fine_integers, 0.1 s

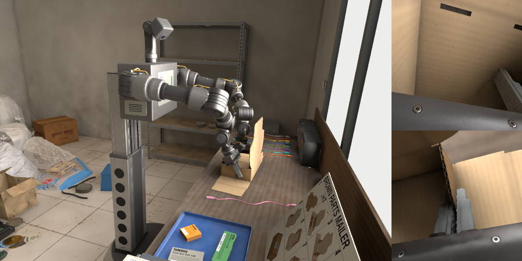R 551 -86 30, 50 -9 -86, -17 -99 0, 3. L 530 81 14, 1 -6 -100, 99 -14 2, 110. Base. Camera 638 -1297 611, -25 93 -29, 96 27 3
55127,-8553,3025,29754,-2585,8161,301,53022,8089,1388,23243,20271,-496,11000,0,0,0

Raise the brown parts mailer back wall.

55713,-8698,623,29898,-2498,7872,0,53277,8187,-330,23313,20427,-856,11000,-8,0,0
